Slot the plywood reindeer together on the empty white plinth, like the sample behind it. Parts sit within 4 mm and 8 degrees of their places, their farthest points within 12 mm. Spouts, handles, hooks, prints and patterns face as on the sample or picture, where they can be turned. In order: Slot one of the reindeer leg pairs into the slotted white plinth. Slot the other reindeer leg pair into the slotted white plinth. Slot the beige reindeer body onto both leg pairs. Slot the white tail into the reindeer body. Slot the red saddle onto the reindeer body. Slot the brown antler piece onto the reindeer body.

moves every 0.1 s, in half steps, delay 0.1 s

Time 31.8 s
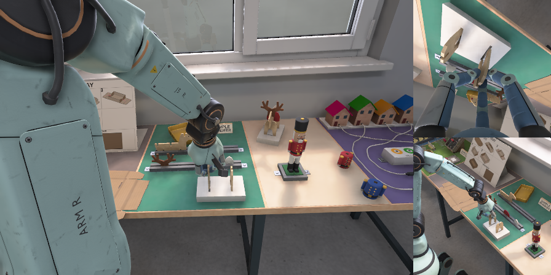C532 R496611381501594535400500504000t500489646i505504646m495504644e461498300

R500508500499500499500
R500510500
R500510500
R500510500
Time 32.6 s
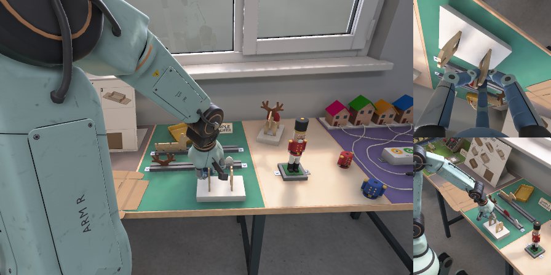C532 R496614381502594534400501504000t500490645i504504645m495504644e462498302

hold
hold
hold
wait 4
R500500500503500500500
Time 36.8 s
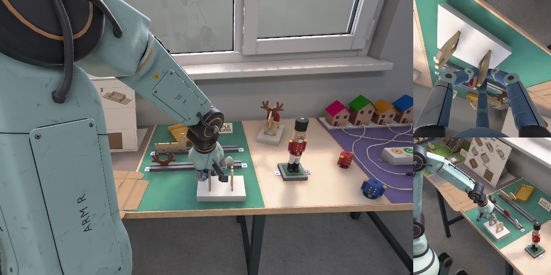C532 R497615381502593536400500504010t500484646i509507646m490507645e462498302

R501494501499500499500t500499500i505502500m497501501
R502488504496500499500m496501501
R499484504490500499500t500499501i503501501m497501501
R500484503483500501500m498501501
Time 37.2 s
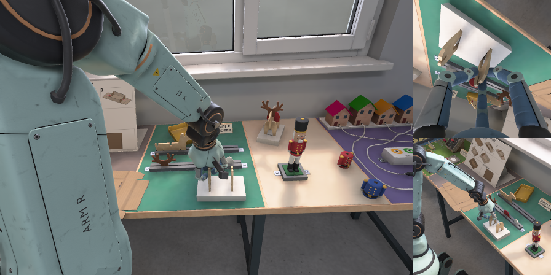C532 R497613381502594533400501504015t500484646i513509646m487508646e462498301

R501484501480500501500
R501484501480500501500
R501484501480500501500m499500500
R501482501480500501500
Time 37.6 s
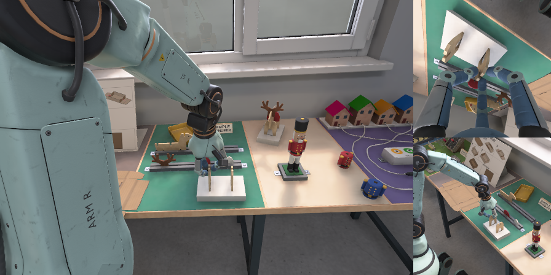C532 R496609381501598518400500504017t500483647i514509646m486508647e463499305

R501482501480500501500
R500484503480500501500
R502488504484500499500
R504494504490500499500
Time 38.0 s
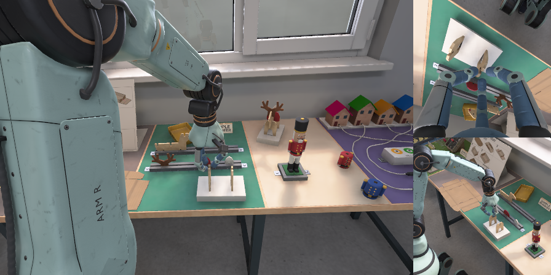C532 R496606381500600505400500503017t500483647i514509647m485508646e464500308

R503496503
R501498501
hold
hold
hold
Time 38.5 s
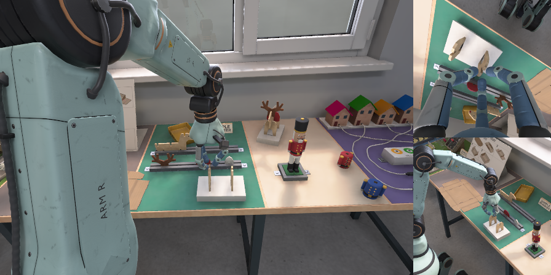C532 R497605382500600502400500503018t500483647i514509647m485508646e465501310

Rt500505500i496497500m504498500
hold
Rt500505500i496497500m504498500
Rt500505500i496497500m505498500
Rt500505500i496497500m504498500
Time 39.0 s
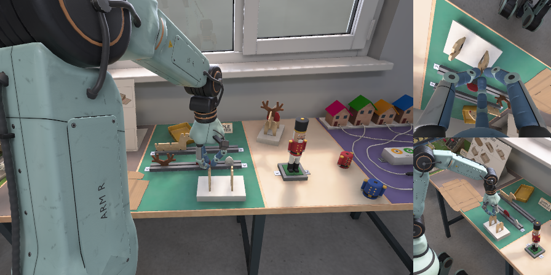C532 R497605382500600502400500503007t500489647i510506647m490506647e465501310

Rt500505500i495497500m504497500
Rt500505500i495497500m505497500
Rt500501499i498499499m501499499
R500504500t500505498i494496497m506496497
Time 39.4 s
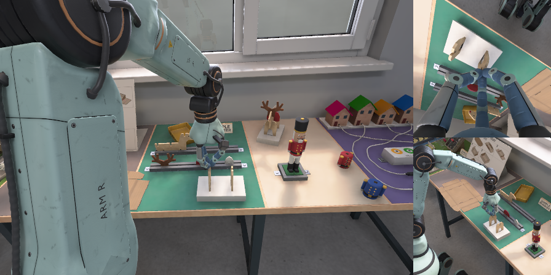C532 R497605382500600502400500503000t500493648i507504648m493504648e465501310

R499510501t500506497i493496496
R499512501
R497514500m506497497
R497520500499500501500
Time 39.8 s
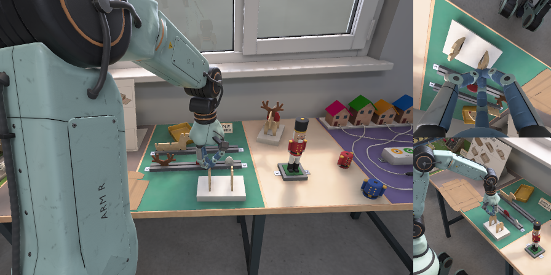C532 R497606382500600502400500503000t500493647i506503647m493503647e465501310

R499524501
R500528500i495498498
R500532500t500505497i495499498
R500534500m505498498
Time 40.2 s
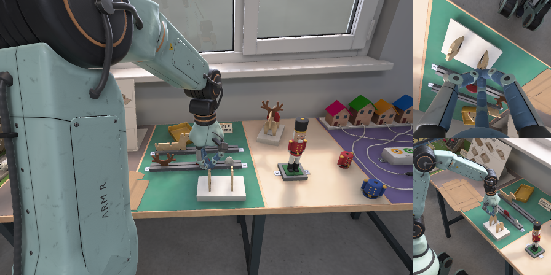C532 R496607382500600502400500503000t500492647i506502646m493503646e466501311

R500532500
R501526499i495500499
R501514499t500505498i495500499
R500506500m504499499
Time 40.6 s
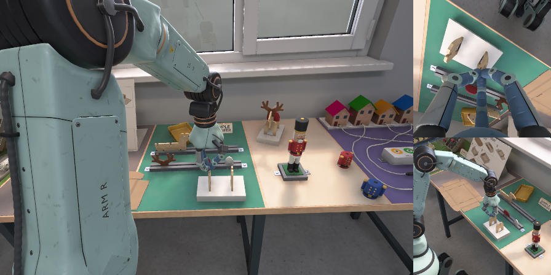C532 R496608382500600502400500503000t500492647i506502645m494502646e466501312

R500498500
R500494500i496500498
hold
hold
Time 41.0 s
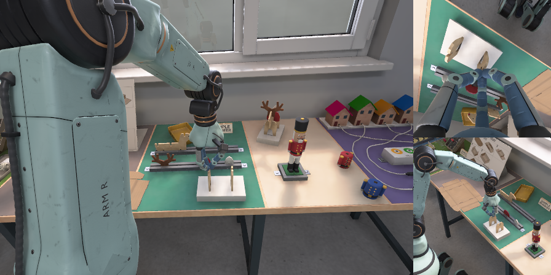C532 R496608382500600502400500503000t500493647i507504647m493504647e466501311

Ri495498498
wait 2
R500486503501504499500t500501498i497499498m502499498
R496474507501512499500t500491500i506504500m494503500
R487476521501528501500t500483500i516510500m485509500
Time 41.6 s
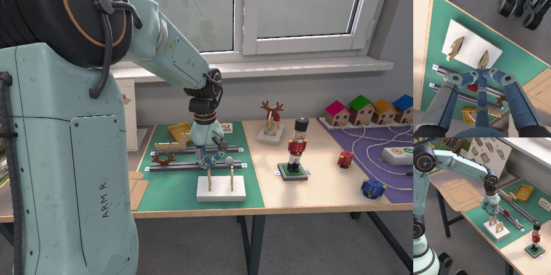C532 R496605382500600502400500506000t500492647i507504647m493504647e465501311

R477480538501546501500t500479500i518511500m483510500
R461484559500556500500t500486500
R448486577499562501500i507504500
R439490593500564503500
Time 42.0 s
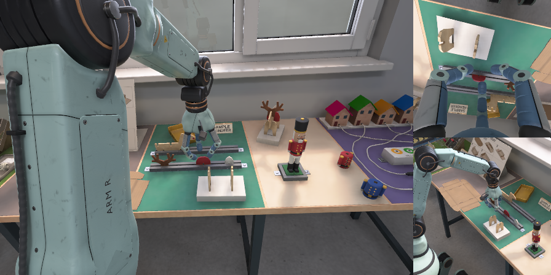C532 R488601395500600502411499546040t500471647i524515646m476514646e465503316

R435494600501562501500i501500500
R431498604501562501500
R431502604501562501500t500501500i500499500
R433508601501562501500i499499500
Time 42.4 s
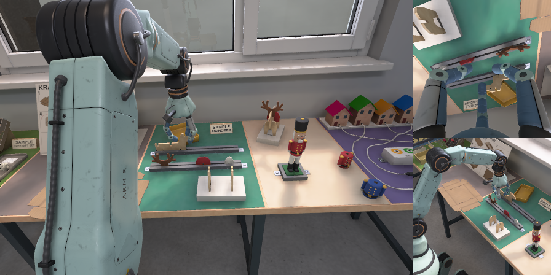C532 R474600414500600501437499578042t500471647i525515646m475514646e465510328

R439512593501562501500
R448516579501562501500
R460518563503558503500
R474524544503548503500
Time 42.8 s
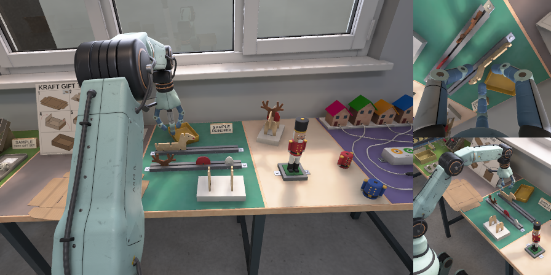C532 R461603433500600500479500598040t500472647i524514646m475514646e461524345

R487534523501534501500
R493546510501518501500
R499554504
R501546501
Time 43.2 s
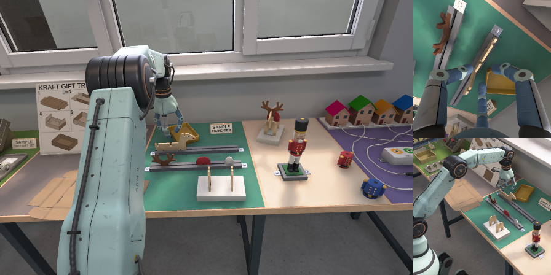C532 R459613438499600501501499600040t500472647i524514646m475514646e460533352

R501530499
R501514499
R500504500
hold
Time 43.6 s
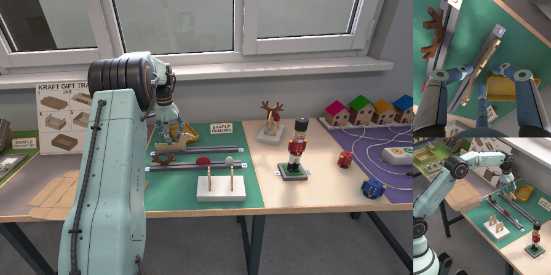C532 R459617438499600501501499600040t500472647i524514646m475514646e460533352

hold
hold
R500512500t500505500i496498500m504497500
R500526500
R500532500t500505500i496497500
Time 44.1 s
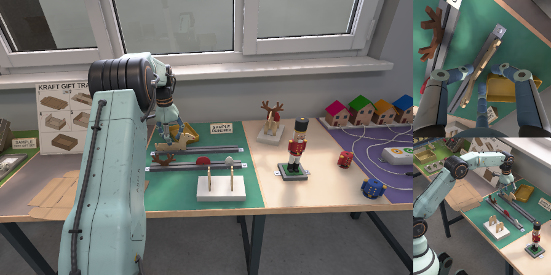C532 R459619438499600501500499600036t500474647i522513646m477513647e460533353

R500530500t500505500i496497500m504498500
R500526500t500505500i496497500m504498500
R500518500t500505500i496498500m504498500
R500510500t500505500i496498500m504498500
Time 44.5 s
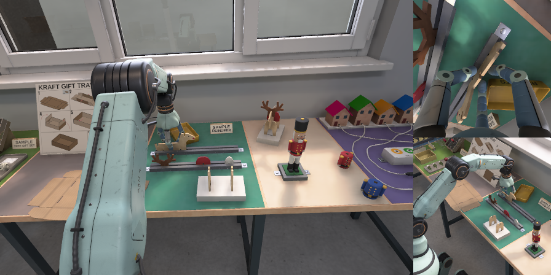C532 R459626438499600501501499600024t500481647i517510646m482510647e460535354

Rt500505500i496498500m504498500
Rt500505500i496498500m504498500
Rt500505500i496497500m504497500
Rt500505500i496497500m504497500
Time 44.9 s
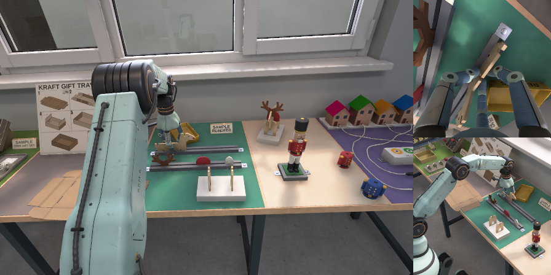C532 R459626438499600501501499600014t500487647i513508647m486508647e460536354

Rt500505500i496497500m504497500
Rt500500499i495497500m505497500
Ri494497499m506497499
Rt500500499i494496499m501499499
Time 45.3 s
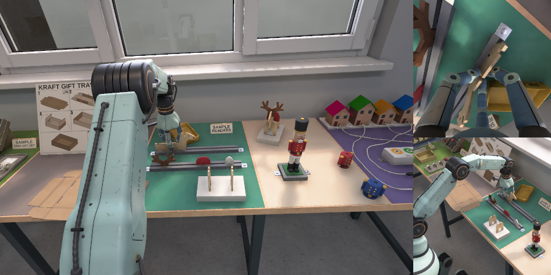C532 R459626438499600501501499600009t500488647i510506648m489506648e460536354

Rt500508497i493495496m507496496
Rt500518491i482489486m519489487
Rt500527484i472483475m529483476
Rt500528481i471481471m529482473
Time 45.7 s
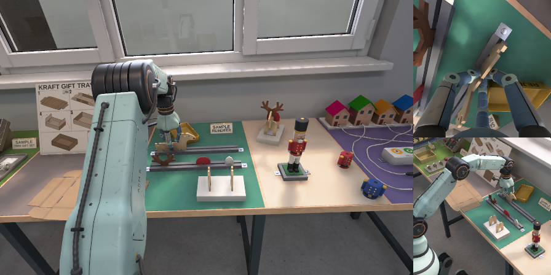C532 R459626438499600501501499600001t500489647i506505646m494505645e460536354

Rt500527482i471481473
R500496500
R501482501
R503466500501500499500
R509456490503500500500
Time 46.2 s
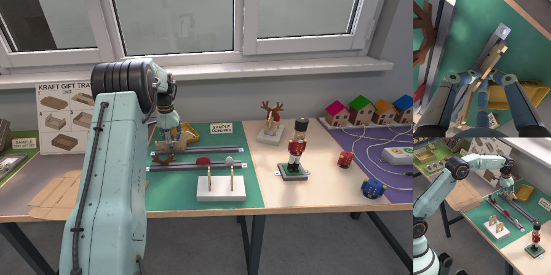C532 R459624438499600501501499600000t500490646i505505646m495505645e460535354

R521452473503500500500i471482473
R542450449506502500500
R557452427506502500500
R567456413506502500500
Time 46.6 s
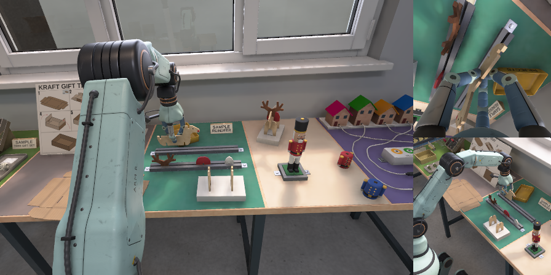C532 R466613430499600505502495600000t500490646i505505646m495505645e462525346

R573460410
R574464408503500500500
R575468407504502498500
R575470407504502498500
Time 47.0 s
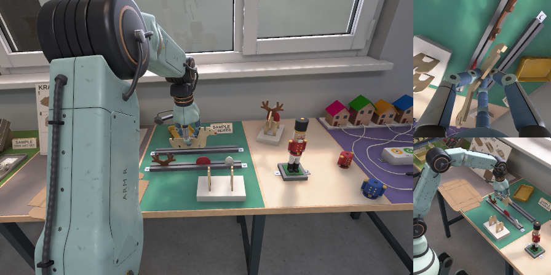C532 R482604410499600510502490600000t500490646i505505646m495505645e466510327

R574474408503500500500
R570480412503502500500
R565486421503502500500
R554496433504502498500
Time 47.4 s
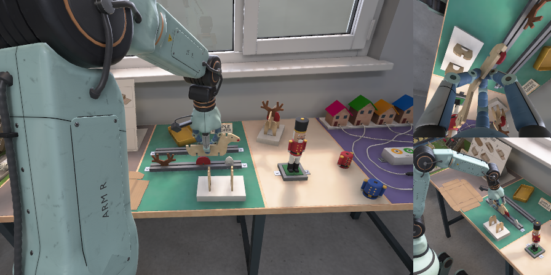C532 R498599390500599514504486599000t500490646i505505646m495505645e465501311

R542506449504502498500
R522514472
R508520491
R501514499
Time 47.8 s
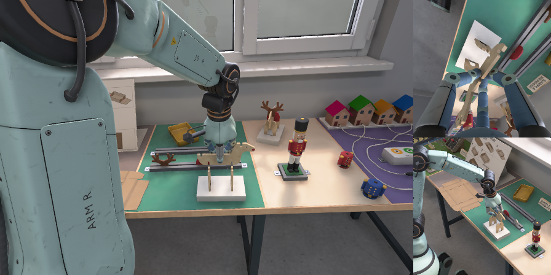C532 R506601381500599517505483599000t500490646i505505646m495505645e464499305

hold
hold
hold
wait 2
R500502500499500499500
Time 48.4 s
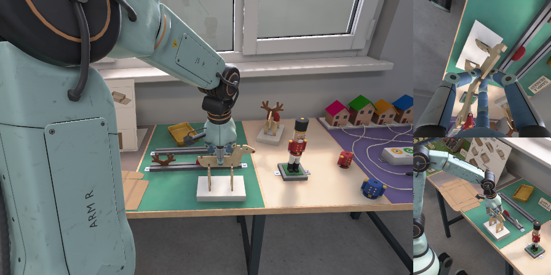C532 R506602381501599516505484599000t500490646i505505646m495505645e464499305

hold
R499502501497500500500
R500504500
R500506500499500499500
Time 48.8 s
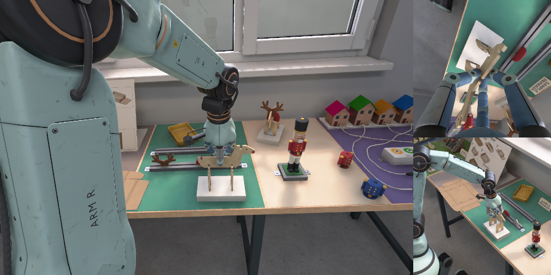C532 R506602381501599514505486599000t500490646i505505646m495505645e465499306

R500508500
R500510500
R500510500
R500510500
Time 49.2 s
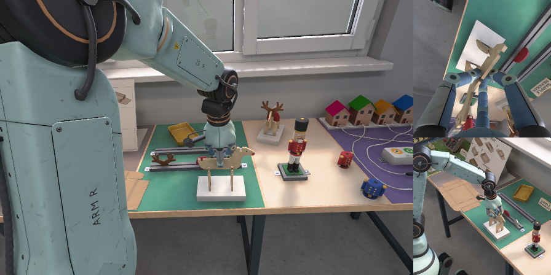C532 R506604381501599514505486599000t500490646i505505646m495505645e465500307

R500512500
R501512499
R501512499
R500512500
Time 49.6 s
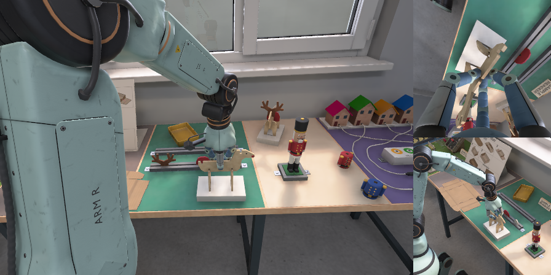C532 R506606381501599514505486599000t500490646i505505646m495505645e465500308

R500512500
R501512501497500500500
R500512503492500500500
R500510503486500501500
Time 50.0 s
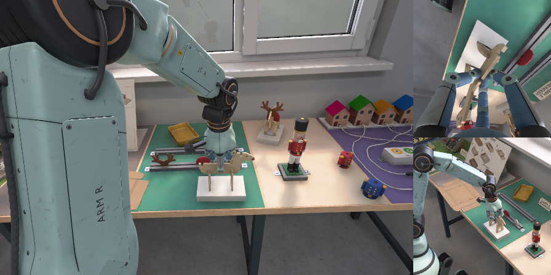C532 R506609381501599511505489599000t500490646i505505646m495505645e467501310

R502512504484502499500
R502512504486500501500
R500512503489500501500
R501512501
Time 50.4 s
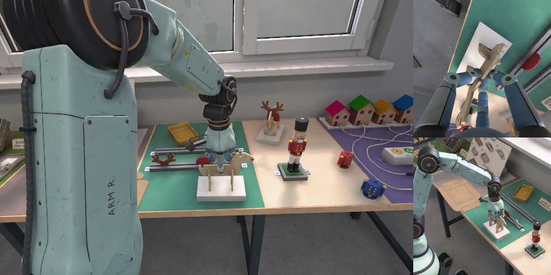C532 R506611382501600502505498600000t500490646i505505646m495505645e469503315

R501512501
R500512500
R500514500
R501500501m527482475
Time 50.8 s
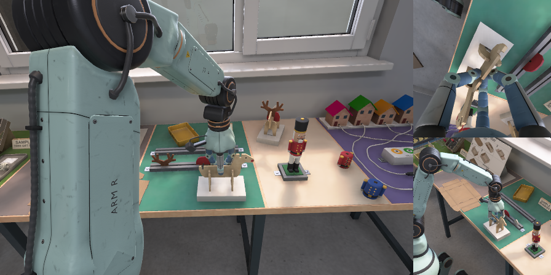C532 R506612382501600500505499600000t500491646i505505645m495505644e469504316

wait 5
Rt500525484i472482475m526482477
R500504500t500513493i485491490m514491490
Rt500499500i500500501m501500500
Rt500498500i502501500m498501500
